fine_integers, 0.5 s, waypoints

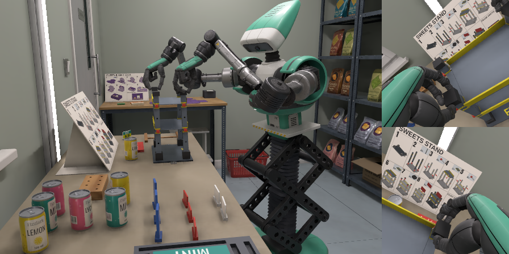R 565 -175 1103, 7 17 -98, 96 -28 2, 27, tips 18 26 124, 29 68 126, 10 68 125, -10 43 56, -22 42 51. L 515 64 1104, 4 1 -100, -97 24 -3, 16, tips 18 -32 123, 28 -73 126, 4 -53 120, -10 -43 56, -22 -41 51. Base. Camera 1006 1285 1229, -38 -90 -20, -92 39 -2
56457,-17498,110280,-24291,-18189,-2501,2667,1759,2631,12432,2896,6784,12580,989,6812,12541,-982,4261,5566,-2180,4205,5051,51458,6361,110353,-19075,24485,-215,1579,1833,-3233,12251,2811,-7336,12595,413,-5288,11950,-991,-4289,5602,-2172,-4136,5101,0,0,0

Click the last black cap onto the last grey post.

56455,-17524,112482,-24290,-18189,-2500,3729,1608,2017,12375,2404,7264,12528,676,7254,12540,-977,4083,6275,-2141,3949,5633,51466,6236,112359,-19064,24485,-220,3602,1649,-2156,12375,2446,-7380,12535,603,-7257,12481,-988,-4157,6241,-2079,-3931,5770,6,0,-1
